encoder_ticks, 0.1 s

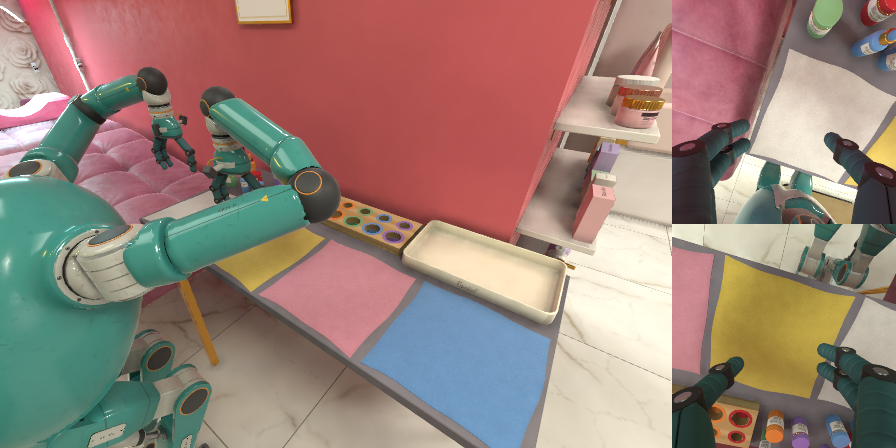R joints 126 72 -51 124 118 -109 -21, 393 -158 125, 0 -1 -100, -31 95 -1, 80, tips 0 -53 146, 12 44 147, -12 44 147. L joints 135 78 -63 118 -62 105 4, 424 182 137, 0 0 -100, 31 -95 0, 81, tips 0 53 146, 12 -45 147, -12 -45 147. Torso joints 251. Base. Camera 14 -749 503, 65 52 -55, 61 -79 -2
3487,2871,1473,3458,3389,813,1813,80,0,-53,146,12,44,147,-12,44,147,3584,2939,1329,3389,1341,3245,2089,81,0,53,146,12,-45,147,-12,-45,147,251,0,0,2048

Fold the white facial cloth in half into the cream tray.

3525,2837,1421,3446,3381,840,1734,66,0,-44,146,12,39,147,-12,39,147,3581,2951,1312,3410,1331,3219,2185,68,0,44,146,12,-40,147,-12,-40,147,251,0,0,2048
